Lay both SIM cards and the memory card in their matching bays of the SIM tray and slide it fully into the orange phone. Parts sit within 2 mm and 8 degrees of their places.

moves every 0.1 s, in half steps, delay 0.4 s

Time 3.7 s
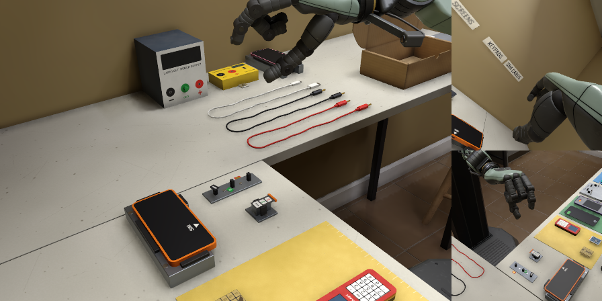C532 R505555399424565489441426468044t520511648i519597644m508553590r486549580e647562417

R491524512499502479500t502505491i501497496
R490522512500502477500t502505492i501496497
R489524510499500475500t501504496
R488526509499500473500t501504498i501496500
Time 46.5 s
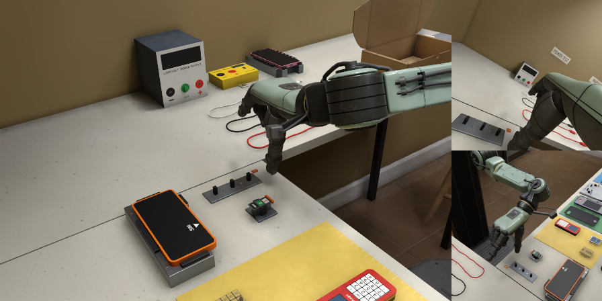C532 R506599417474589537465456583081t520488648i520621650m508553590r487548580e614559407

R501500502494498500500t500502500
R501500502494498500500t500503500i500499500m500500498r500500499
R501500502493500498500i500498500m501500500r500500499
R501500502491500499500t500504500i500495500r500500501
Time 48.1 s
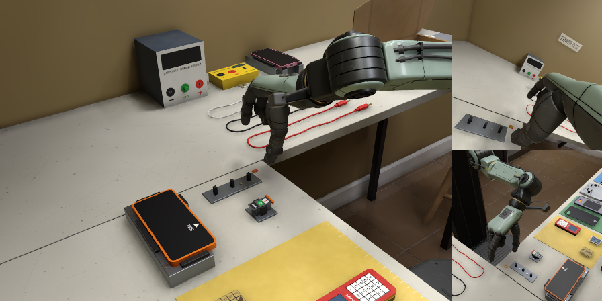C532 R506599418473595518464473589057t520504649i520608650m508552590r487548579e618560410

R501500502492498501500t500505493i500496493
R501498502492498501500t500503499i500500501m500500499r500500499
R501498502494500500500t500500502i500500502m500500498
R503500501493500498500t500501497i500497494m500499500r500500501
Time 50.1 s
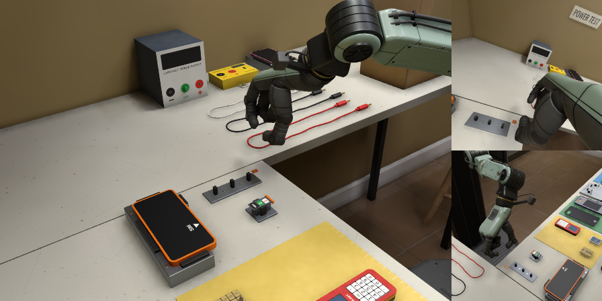C532 R507599419472596492461497592019t522528629i523581631m508553590r487548580e622561414

R500534500t500503500
R500540500t500503500i500498500
R500540500t500504500
R502534499t500504500
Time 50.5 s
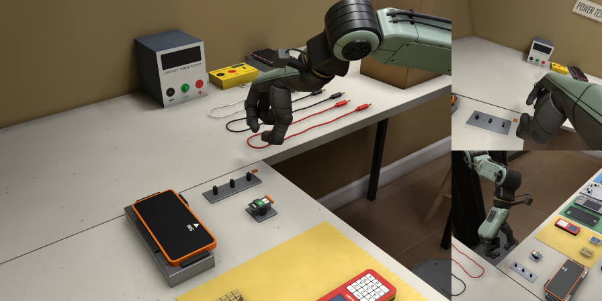C532 R507601419472595488461500592012t522533629i524575631m508553589r487548580e623561415

R502518499t500499499
R500504500t500499499i500499499m500500499r500500498
Rt500501500i500499500m500500501r500500499
Rt500501500i500499500m500500499
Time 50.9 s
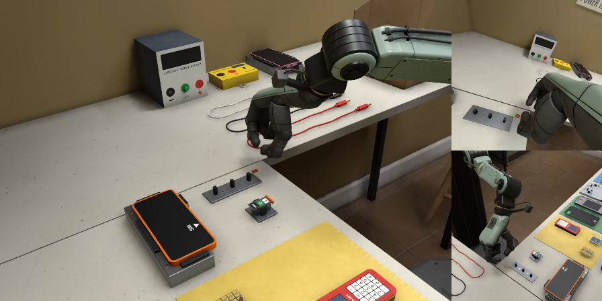C532 R507609419472595487461501592007t523537629i524573631m508553589r487548580e624561415

Rr500500499
Rt500501500m500500501r500500501
Rt500502500m500500501
hold
hold
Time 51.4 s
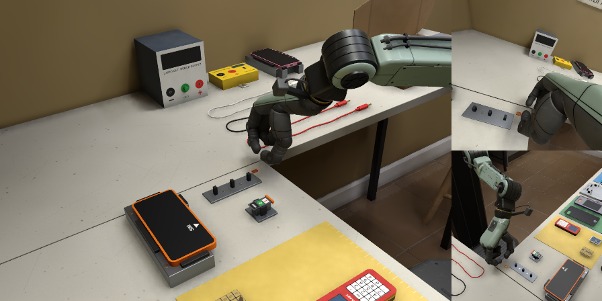C532 R507612419472595487461501592004t523539628i524572631m508552589r487548579e624561415

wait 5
R490506495
R482514492
R485520495
R493524498
R497522499
R500518500
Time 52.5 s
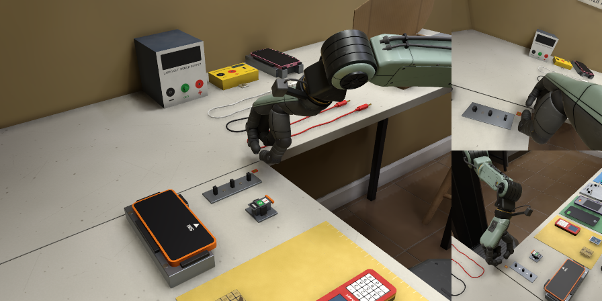C532 R507612419472595487461501592003t523541628i524572631m508552590r487548580e623561415

R500514500
R500512500
hold
Ri500501500
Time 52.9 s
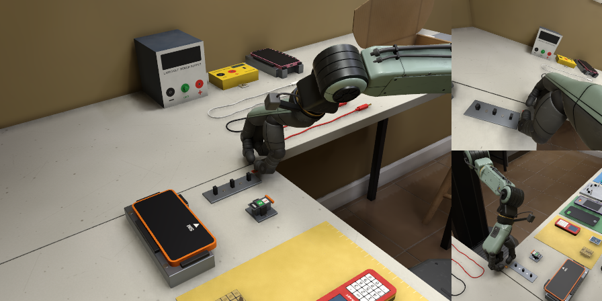C532 R504617418472595487461501592003t523541628i524572631m508552590r487548580e621561414

hold
Rt499499501
Rt499500501i500499501
Rt499504501i500496501
Ri500495500
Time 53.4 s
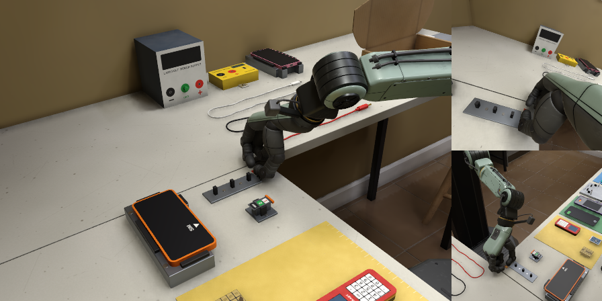C532 R504620418472595487461501592002t523541628i524572630m508552590r487548580e621561414

Rt500504500i501495500
Rt500503500i501495500
Rt500499500i500499499
Rt500501499i500498498m500500498r500500498
Rm500500496r500500496
Rt500502499i500497499
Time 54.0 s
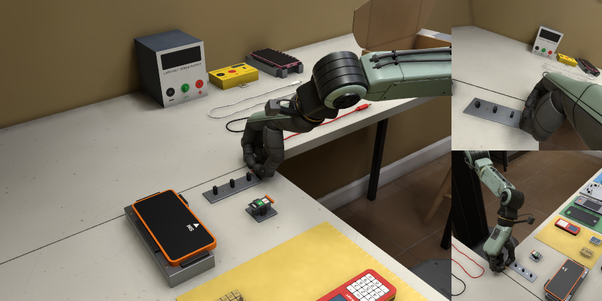C532 R504619418472595487461501592000t522545629i525568631m508552590r487548580e621561414

Rm500500496r500500497
Rm500500497r500501497
hold
hold
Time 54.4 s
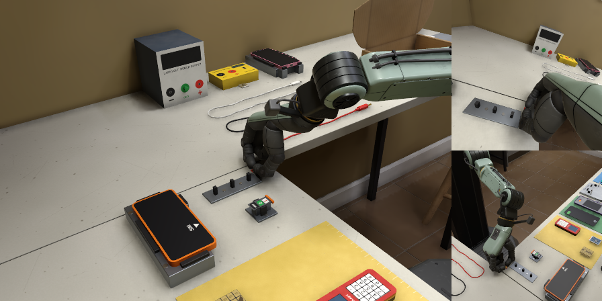C532 R504620418472595487461501592000t522544628i525567631m508553587r487548577e621561414

R502494499m500500499
R502484499t500501500i500498499
R500468500m500500501r500500501
R498460501
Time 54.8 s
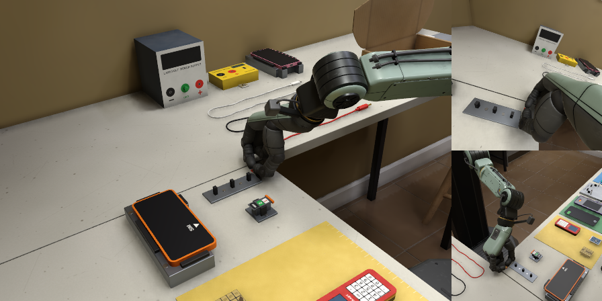C532 R504619418472595487461501592000t522544628i525567631m508553583r487549574e621561414

R496468500504490494500m500500502r500500502
R494480496511476490500
R492490495514472486500
R492498495516470486500m500500501r500499501
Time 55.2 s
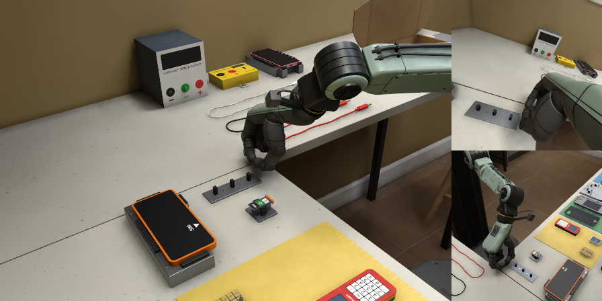C532 R505615418472595487461501592000t522544629i525567631m508552583r487549574e621561414

R493500494516470486500
R494498496514470486500i500499500m500500501
R494498496514470486500m500500501
R493498494515470488500
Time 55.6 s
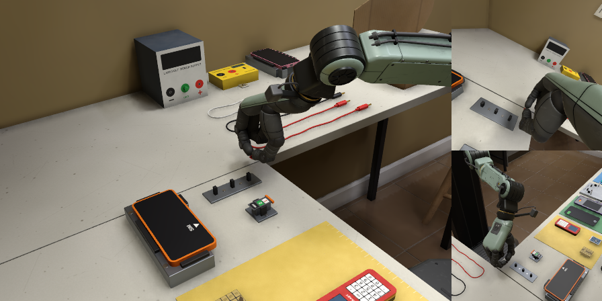C532 R504611417482598491446497584000t522544629i525567631m508552585r487549575e619560414

R493498492515470488500
R493500494515472488500r500500501
R493500494515472488500
R495500493517470489500
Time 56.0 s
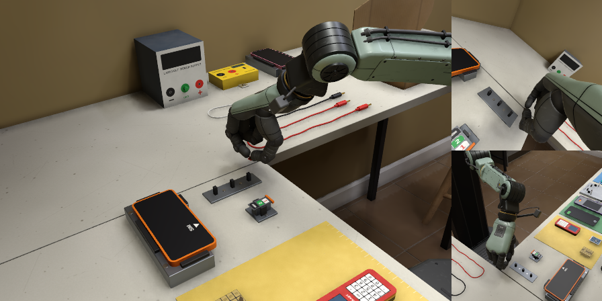C532 R503611417494600500427496568000t522544629i525567631m508552586r487548576e616560414

R495498493518470491500
R495500493518470491500
R497500492517470494500
R497500492518470496500
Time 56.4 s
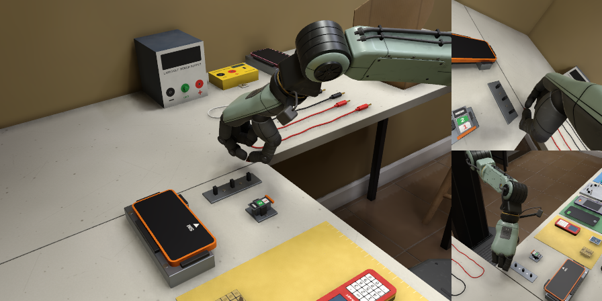C532 R502611416502599512413496550000t522544629i524567631m508552586r487548577e614559413

R497500492520470497500
R497500492521470499500
R500502494519470499500
R500502494520470501500
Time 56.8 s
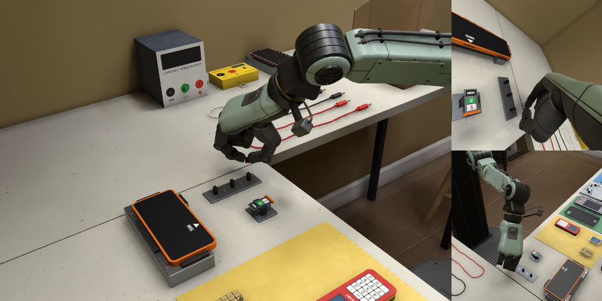C532 R501611415504596527404496527000t522544629i524567631m508552586r487548577e613559412

R500502494520470501500
R500500494520472501500
R500500494520472501500
R500502494520470501500
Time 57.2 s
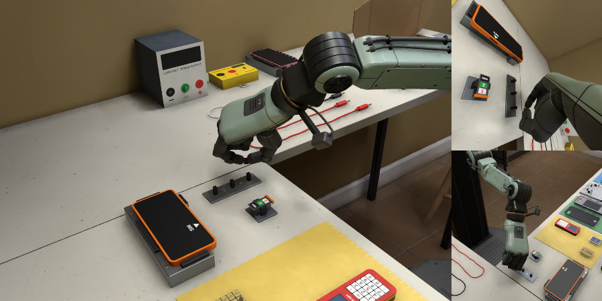C532 R500610414499592540400496507000t522544629i524567631m508552586r487548577e615560412

R498502494520470501500
R500502496520472501500
R502508495516476503500i500499499
R502514493511482502500
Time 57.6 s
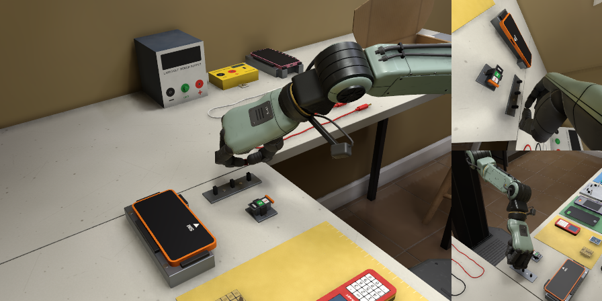C532 R499610413488584552401496483000t522544629i524567631m508552586r487548577e619560413

R504514492
R505508492
R507504491
R507500491
